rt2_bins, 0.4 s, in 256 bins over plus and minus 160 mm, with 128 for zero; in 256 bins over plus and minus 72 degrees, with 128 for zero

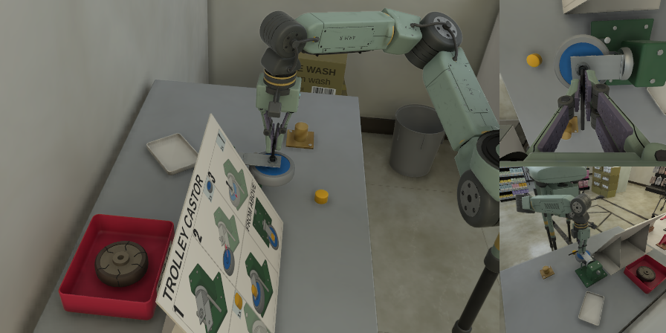R 658 -115 959, 0 0 -100, 100 1 0, 5. Base. Camera 582 824 1653, 10 -77 -63, -99 -16 3

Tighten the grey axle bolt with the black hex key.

0 119 133 128 128 129 39 255 128 128 128
